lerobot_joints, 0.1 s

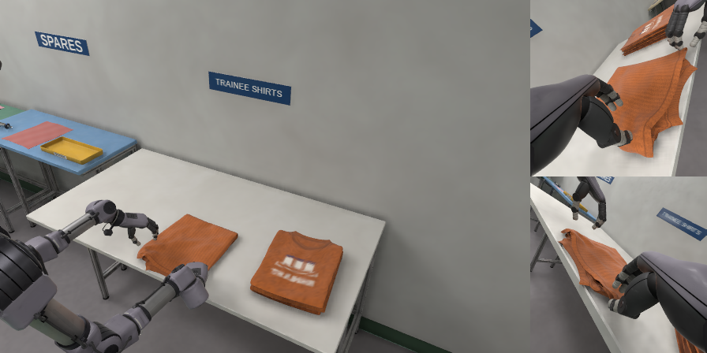R joints 12 2 75 54 -45 -64, 574 -153 844, 34 27 -90, 70 57 43, 21, tips 15 29 124, 22 65 125, 5 65 125, -12 66 122, -32 66 109. L joints 23 -8 70 24 -55 -45, 618 112 885, 16 -12 -98, -77 60 -20, 49, tips 15 -15 125, 23 -79 125, 5 -79 125, -14 -79 122, -35 -79 110. Torso joints 578. Base. Camera -139 -841 1900, 74 41 -53, 50 -87 2
{"right_j1.pos": 11.9, "right_j2.pos": 1.9, "right_j3.pos": 75.3, "right_j4.pos": 54.3, "right_j5.pos": -44.9, "right_j6.pos": -63.5, "right_grip.pos": 22, "right_thumb_x.pos": 14.9, "right_thumb_y.pos": 29.2, "right_thumb_z.pos": 124.4, "right_index_x.pos": 22.0, "right_index_y.pos": 64.8, "right_index_z.pos": 125.4, "right_middle_x.pos": 5.0, "right_middle_y.pos": 64.9, "right_middle_z.pos": 125.3, "right_ring_x.pos": -12.4, "right_ring_y.pos": 65.5, "right_ring_z.pos": 121.8, "right_little_x.pos": -32.0, "right_little_y.pos": 65.8, "right_little_z.pos": 109.4, "left_j1.pos": 23.1, "left_j2.pos": -8.0, "left_j3.pos": 70.3, "left_j4.pos": 24.1, "left_j5.pos": -55.2, "left_j6.pos": -44.6, "left_grip.pos": 51, "left_thumb_x.pos": 15.2, "left_thumb_y.pos": -14.9, "left_thumb_z.pos": 124.6, "left_index_x.pos": 23.4, "left_index_y.pos": -78.8, "left_index_z.pos": 125.0, "left_middle_x.pos": 5.0, "left_middle_y.pos": -78.8, "left_middle_z.pos": 125.4, "left_ring_x.pos": -13.6, "left_ring_y.pos": -78.7, "left_ring_z.pos": 121.9, "left_little_x.pos": -34.8, "left_little_y.pos": -79.1, "left_little_z.pos": 109.7, "t1.pos": 578.1, "forward.pos": 0.0, "left.pos": 0.0, "turn_left.pos": 0.0}

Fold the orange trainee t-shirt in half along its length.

{"right_j1.pos": 10.4, "right_j2.pos": 2.2, "right_j3.pos": 79.8, "right_j4.pos": 52.4, "right_j5.pos": -46.7, "right_j6.pos": -60.3, "right_grip.pos": 25, "right_thumb_x.pos": 15.0, "right_thumb_y.pos": 27.4, "right_thumb_z.pos": 124.4, "right_index_x.pos": 22.1, "right_index_y.pos": 67.4, "right_index_z.pos": 125.4, "right_middle_x.pos": 5.0, "right_middle_y.pos": 66.8, "right_middle_z.pos": 125.3, "right_ring_x.pos": -12.4, "right_ring_y.pos": 68.2, "right_ring_z.pos": 121.8, "right_little_x.pos": -32.4, "right_little_y.pos": 67.7, "right_little_z.pos": 109.4, "left_j1.pos": 20.5, "left_j2.pos": -6.5, "left_j3.pos": 74.1, "left_j4.pos": 28.4, "left_j5.pos": -55.5, "left_j6.pos": -46.6, "left_grip.pos": 51, "left_thumb_x.pos": 15.5, "left_thumb_y.pos": -14.8, "left_thumb_z.pos": 124.5, "left_index_x.pos": 23.4, "left_index_y.pos": -78.7, "left_index_z.pos": 125.0, "left_middle_x.pos": 5.0, "left_middle_y.pos": -79.4, "left_middle_z.pos": 124.9, "left_ring_x.pos": -13.7, "left_ring_y.pos": -78.5, "left_ring_z.pos": 121.8, "left_little_x.pos": -35.0, "left_little_y.pos": -78.9, "left_little_z.pos": 109.7, "t1.pos": 578.1, "forward.pos": 0.2, "left.pos": 0.2, "turn_left.pos": 0.0}
